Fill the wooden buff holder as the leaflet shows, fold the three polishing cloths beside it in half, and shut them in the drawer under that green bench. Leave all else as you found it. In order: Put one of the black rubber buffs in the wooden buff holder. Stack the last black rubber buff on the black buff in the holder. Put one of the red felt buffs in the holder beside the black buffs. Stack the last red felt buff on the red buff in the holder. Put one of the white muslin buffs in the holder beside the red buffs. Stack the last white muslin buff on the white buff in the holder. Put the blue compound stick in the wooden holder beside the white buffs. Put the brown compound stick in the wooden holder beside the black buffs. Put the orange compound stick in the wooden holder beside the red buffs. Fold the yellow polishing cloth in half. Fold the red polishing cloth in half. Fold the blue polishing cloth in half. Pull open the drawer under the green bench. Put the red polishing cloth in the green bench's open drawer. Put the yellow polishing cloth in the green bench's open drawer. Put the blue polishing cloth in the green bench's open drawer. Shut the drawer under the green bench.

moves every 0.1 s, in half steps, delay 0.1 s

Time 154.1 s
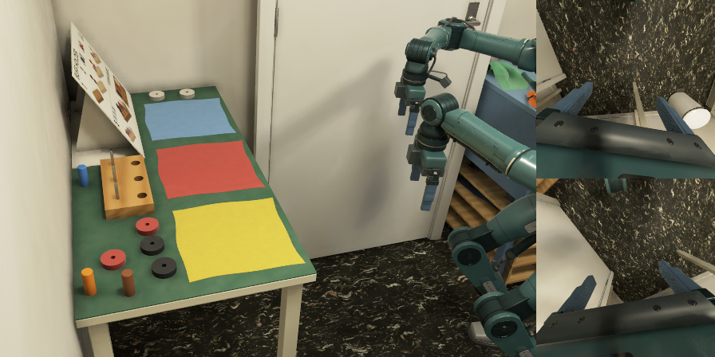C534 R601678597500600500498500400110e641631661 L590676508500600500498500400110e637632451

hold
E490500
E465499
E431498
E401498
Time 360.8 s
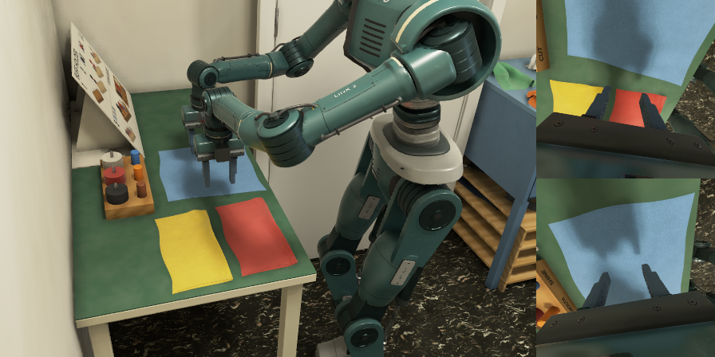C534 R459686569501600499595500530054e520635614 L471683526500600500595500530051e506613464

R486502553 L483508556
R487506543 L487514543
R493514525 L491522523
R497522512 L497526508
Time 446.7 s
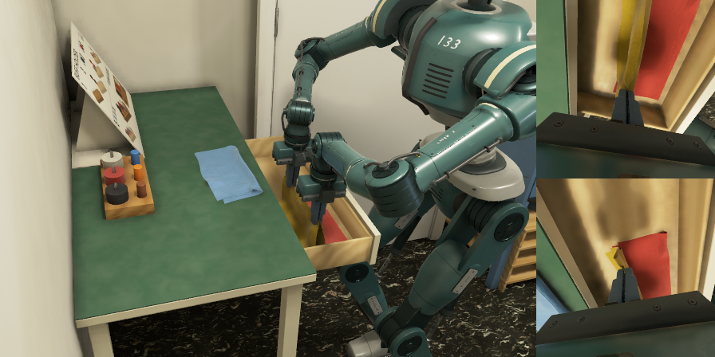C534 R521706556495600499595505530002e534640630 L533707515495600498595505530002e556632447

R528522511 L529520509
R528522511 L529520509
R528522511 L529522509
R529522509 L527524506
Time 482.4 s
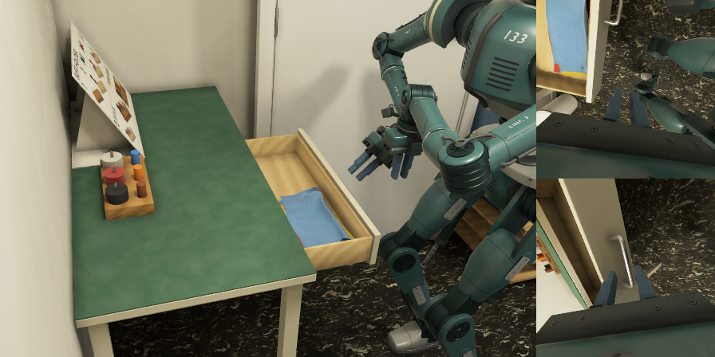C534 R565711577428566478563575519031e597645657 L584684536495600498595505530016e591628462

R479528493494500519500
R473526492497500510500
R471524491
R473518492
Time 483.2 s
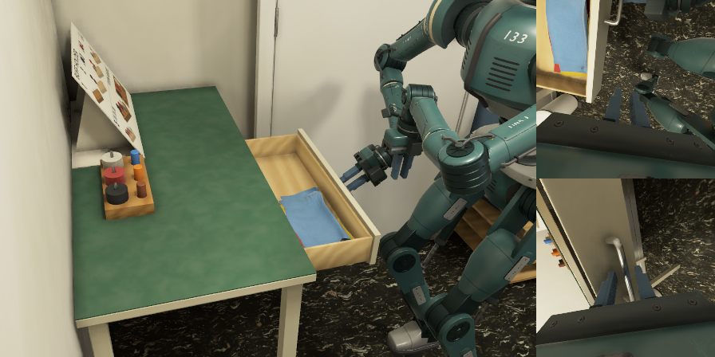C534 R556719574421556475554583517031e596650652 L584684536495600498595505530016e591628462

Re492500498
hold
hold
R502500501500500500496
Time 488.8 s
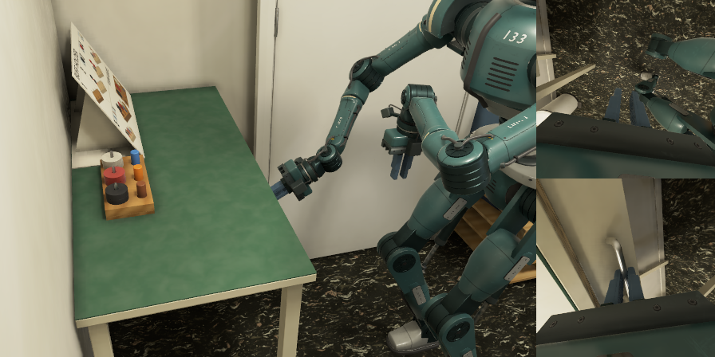C534 R500720556418551474548586515010e575653628 L584684536496600498595505530016e591628462

R492492498
R490494497
R490494497
R492494498
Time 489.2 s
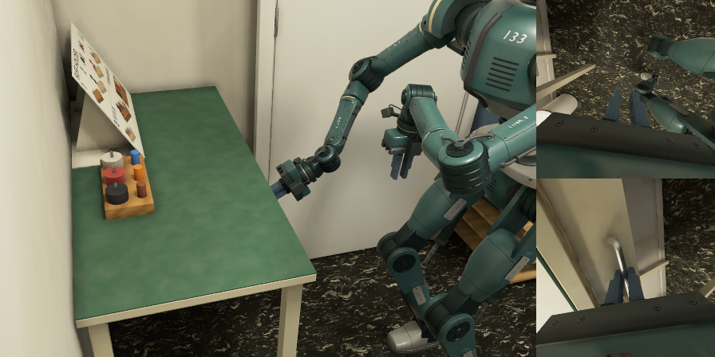C534 R499720556417550474548586515010e574653627 L584684536495600498595505530016e591628462

R492494498
R494494498
R496494499
R496494499
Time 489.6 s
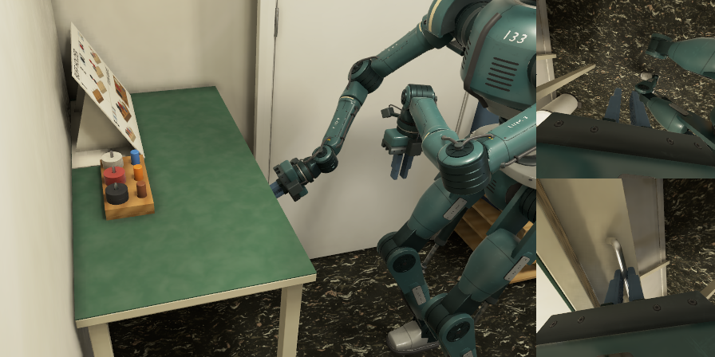C534 R497720555417550474548586515010e574653626 L584684536496600498595505530016e591628462

R496494499
R496494499
R496494499
R496494499
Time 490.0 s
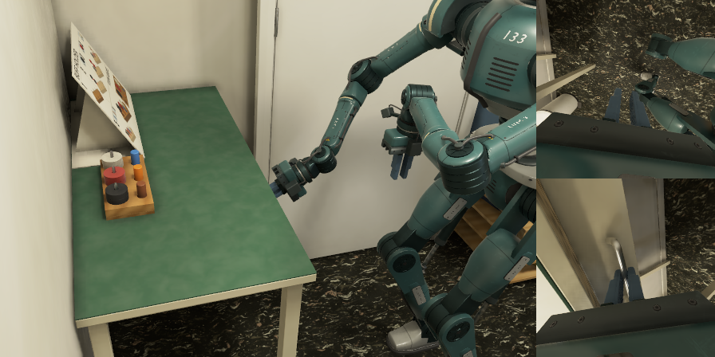C534 R496720555417550474548587515010e573653625 L584684536495600498595505530016e591628462

R496494499
R496494499
R494494498
R492494498
R490494497
R500498500500500500500
hold
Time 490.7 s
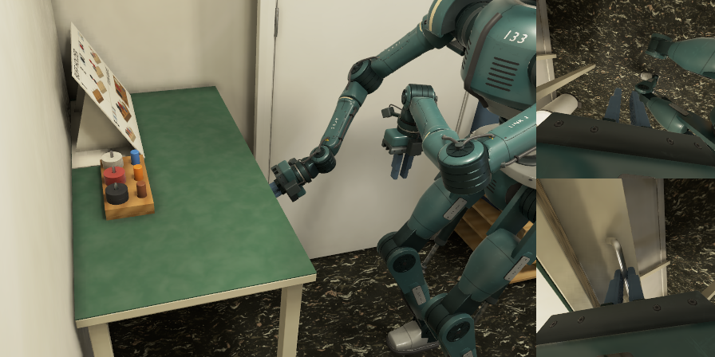C534 R496720555418550474548586515010e573653625 L584684536495600498595505530016e591628462

hold
R500496500499500502500
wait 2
R500500500500500500500
hold
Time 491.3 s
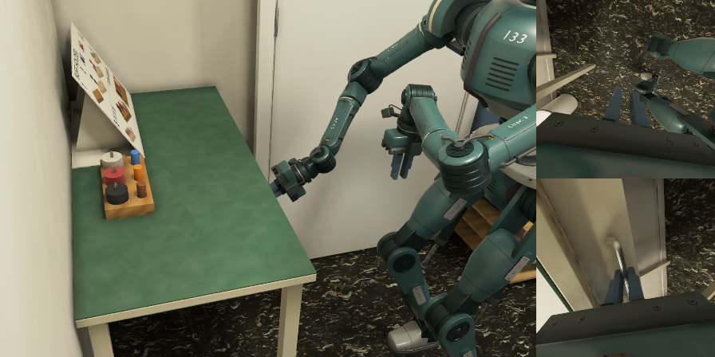C534 R496720555418550474548586515010e573653625 L584684536495600498595505530016e591628462

hold
hold
R500498500500500500520
hold
hold
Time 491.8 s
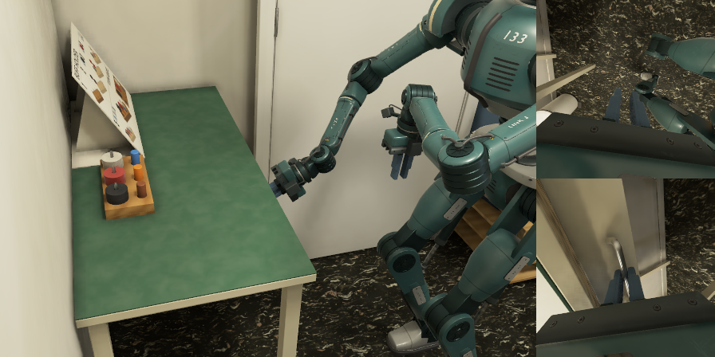C534 R495719555417550474548587515021e573653625 L584684536495600498595505530016e591628462

R506508502
hold
hold
R504504501
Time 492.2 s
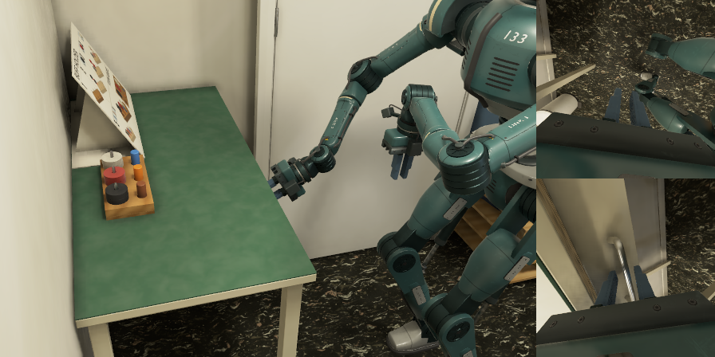C534 R495719555417550474548586515030e573653625 L584684536495600498595505530016e591628462

hold
hold
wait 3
R502500501499500502500
hold
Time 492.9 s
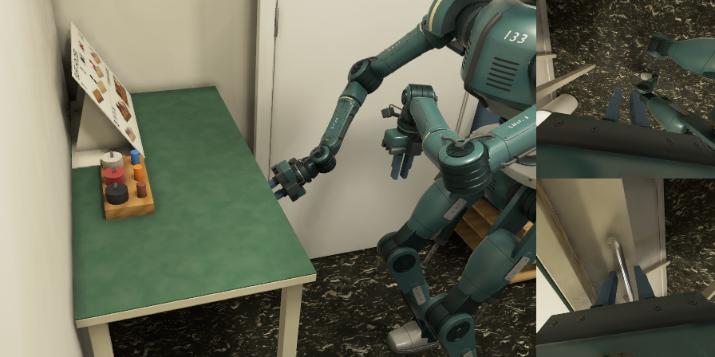C534 R496720555417550474548586515030e573654625 L584684536495600498595505530016e591628462

hold
hold
R506494502
R513488504
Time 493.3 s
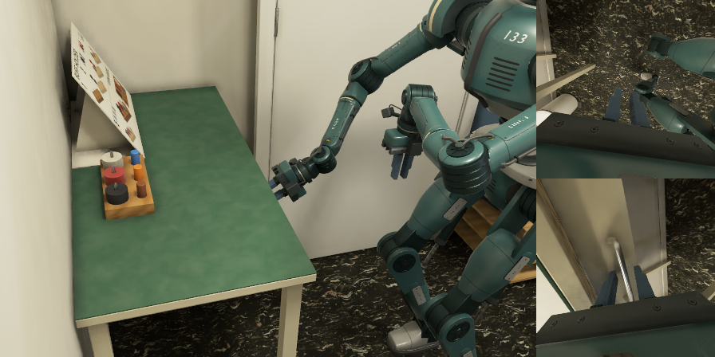C534 R496720555417550474547587515030e574653626 L584684536495600498595505530016e591628462

R519486506
R525484508
R532480510
R540478513501500498505
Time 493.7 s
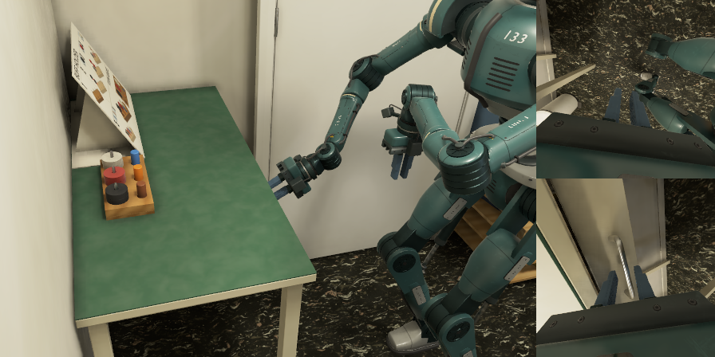C534 R501716557417550474547587515030e575652631 L584684536495600498595505530016e591628462

R549478517501500496500
R557476520502500494511
R558476522502500492500
R560480523502500492517
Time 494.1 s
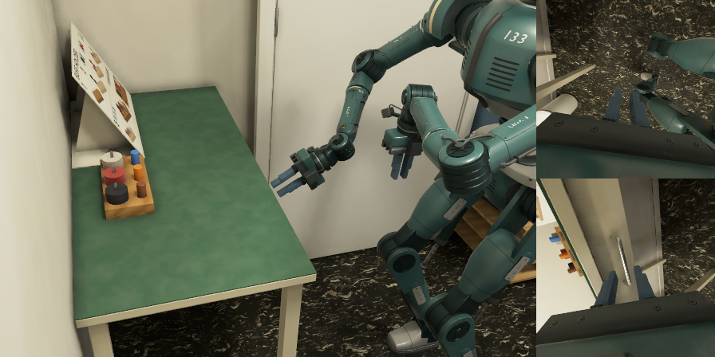C534 R512711560419553475550585516030e579649640 L584684536495600498595505530016e591628462

R560480523502500492500e510478535
R560482523503500490509
R558480522503500490500
R558482522502500492504
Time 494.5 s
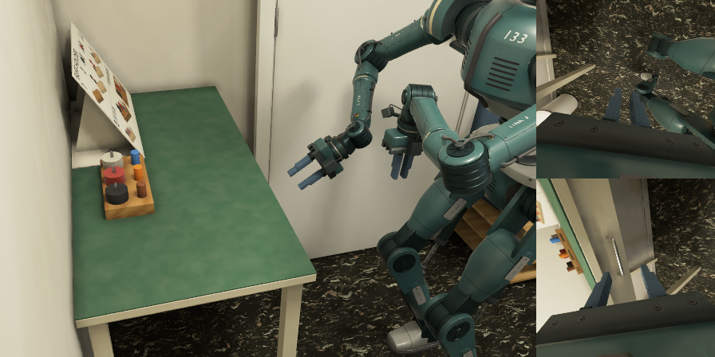C534 R525707566423559476556581518052e581644648 L584684536495600498595505530016e591628462

R550482520502500494500
R543486516502500494503
R534488513502500494500
R526492510
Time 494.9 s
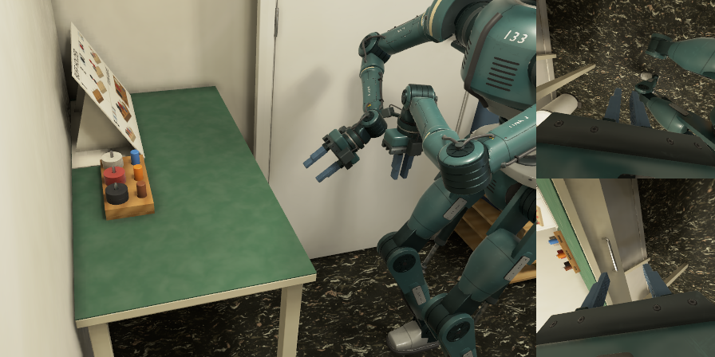C534 R536703570426562476560578519059e584641653 L584684536495600498595505530016e591628462

R518494508501500496500
R513496504
R506498502
hold
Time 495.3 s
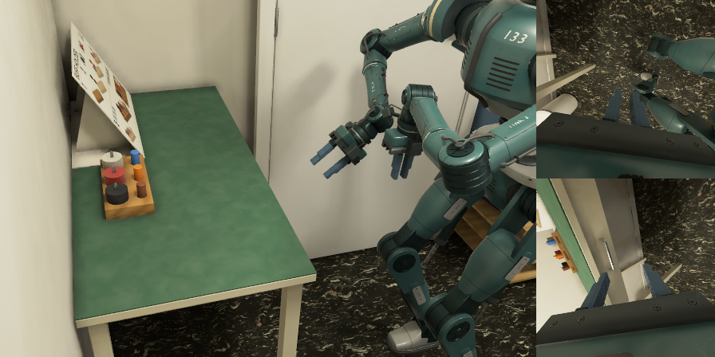C534 R540702571427564477561577519059e585640654 L584684536495600498595505530016e591628462

hold
hold
hold
hold
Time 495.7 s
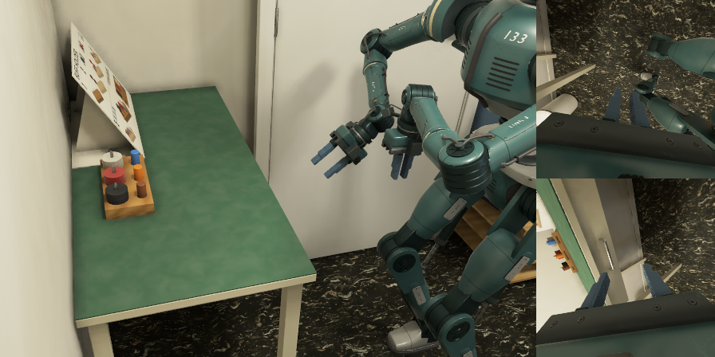C534 R540702571427564477561577519059e585640654 L584684536495600498595505530016e591628462

hold
hold
hold
hold
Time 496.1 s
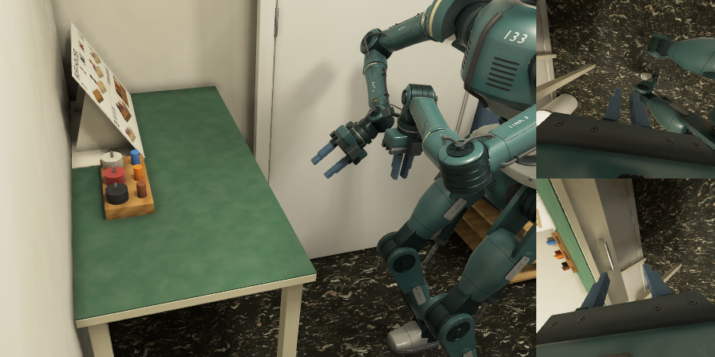C534 R539702571427564477561577519059e585640654 L584684536495600498595505530016e591628462

done
